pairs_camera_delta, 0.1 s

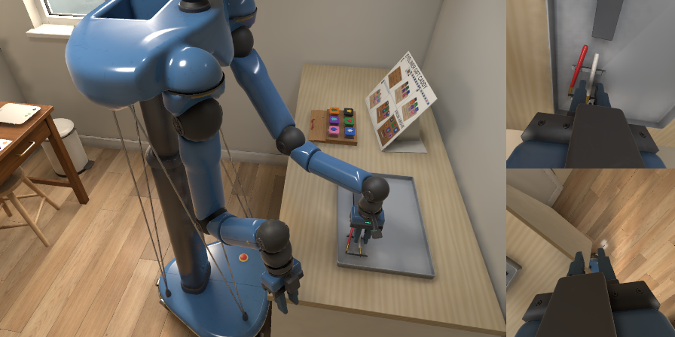R 89 343 932, 20 86 48, -76 44 -47, 28. L 349 225 1182, 1 74 67, 98 11 -14, 19. Base. Camera 1840, -1 -74 -67

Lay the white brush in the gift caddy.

R: position x=+0 y=+0 z=+0 | L: position x=+0 y=+7 z=+6 rotation rx=-0.1 ry=+0.1 rz=-0.1 | base forward=+0 left=+0 turn_left=+0.0
